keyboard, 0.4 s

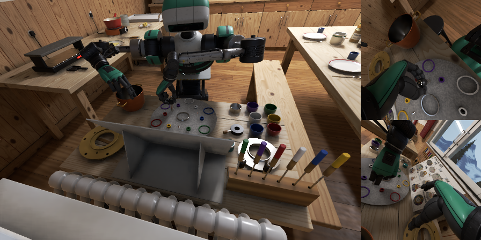R -268 375 607, 20 97 -16, 73 -26 -63, 96, tips 15 -12 123, 23 106 124, 6 106 125, -10 40 67, -21 39 60. L -83 479 683, 30 95 -8, 92 -31 -26, 19, tips 15 -30 124, 23 -65 125, 6 -64 124, -10 -41 57, -22 -41 51. Base. Camera 1261, -5 67 74, 100 7 0

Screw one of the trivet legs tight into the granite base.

L> w1 e45 x15 middle 0 -1 0 ring 0 -1 -1
